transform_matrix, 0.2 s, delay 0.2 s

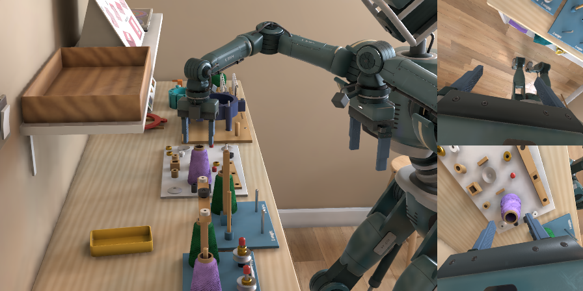R 529 -299 144, 1 0 -100, -88 48 -1, 64. L 307 286 301, 0 0 -100, 0 -100 0, 110. Base. Camera 962 1451 830, -25 -90 -36, -96 27 0
right matrix: -0.482 -0.876 0.007 0.529 -0.876 0.482 -0.002 -0.299 -0.001 -0.007 -1.000 0.144; gripper: 0.064
left matrix: 1.000 0.000 0.000 0.307 0.000 -1.000 0.000 0.286 0.000 0.000 -1.000 0.301; gripper: 0.110
base: 0.000 0.000 0.000

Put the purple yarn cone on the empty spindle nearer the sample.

right matrix: -0.482 -0.876 0.005 0.528 -0.876 0.482 -0.002 -0.300 0.000 -0.006 -1.000 0.107
